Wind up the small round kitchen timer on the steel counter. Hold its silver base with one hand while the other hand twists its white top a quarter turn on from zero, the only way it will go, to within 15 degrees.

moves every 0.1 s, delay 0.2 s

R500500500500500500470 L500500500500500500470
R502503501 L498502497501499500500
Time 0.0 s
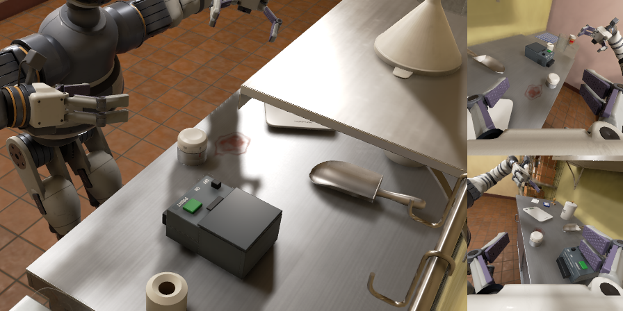C538 R458641461578522559563476426120e356660445 L518642536487533406403476504120e512659646

R504509503501501501500 L494506491504498499500
R508518506503503502500 L488510483508497498500
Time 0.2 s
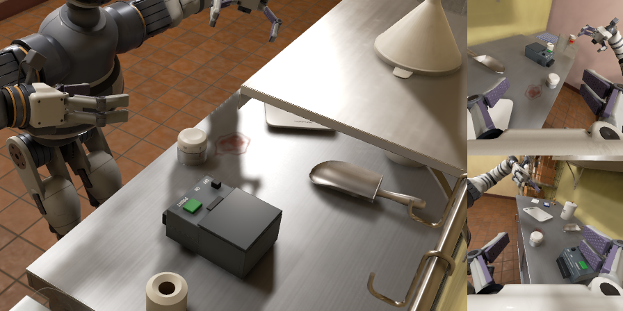C538 R458642461578522559563476426120e356660445 L517643536488534407403475503120e512659646

R511526508504504503500 L482515475511495497500
R513531509504505504500 L478518469513493497500
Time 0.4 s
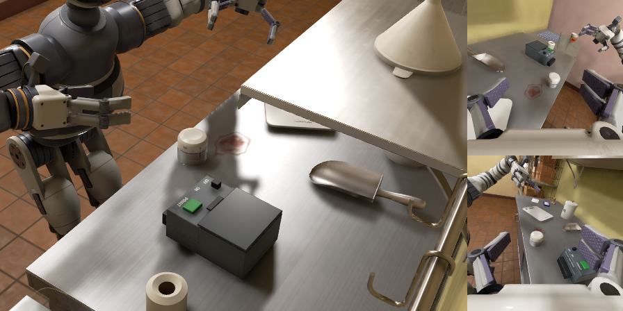C538 R460646463579522558561479424089e355661445 L514645532491540409403477500120e514657644

R514535510505506505500 L475520465515492496500
R515537511505506505500 L474520464515492496500
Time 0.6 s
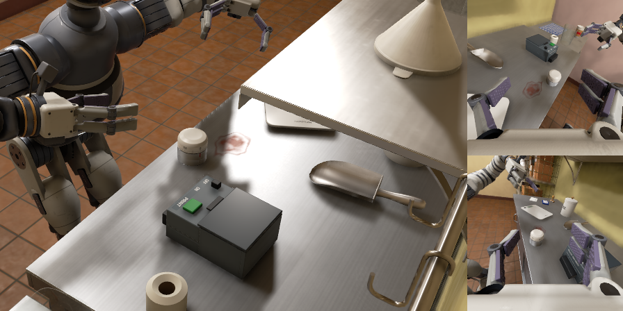C538 R463653465580522556559483421090e355662446 L509649525497549413402480492089e518652638

R516538512505506504500 L473521464515492496500
R517538512505506504500 L474522464516492496500
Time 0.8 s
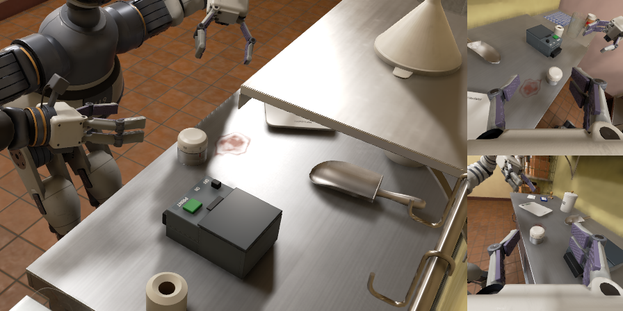C538 R466660467582523553557488418090e354663446 L504653518503558418402484485090e521643629

R517537512505506504500 L476524464516492496500e503460431
R516533512505505504500 L480524467514493496500e500472433
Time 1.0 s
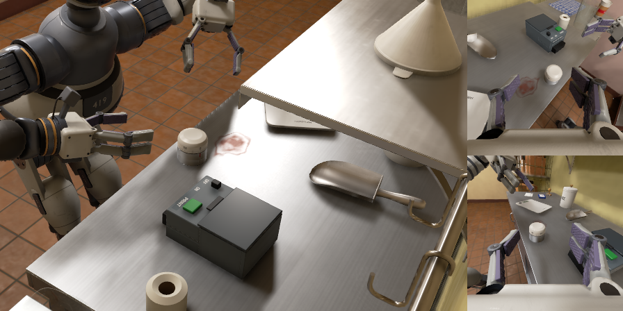C538 R470668469583523551553492416090e355664446 L499658511510566426403490478090e522633617

R516529511504505503500 L484523472512494497500e496480441
R513522508503504503500 L489519480510495497500
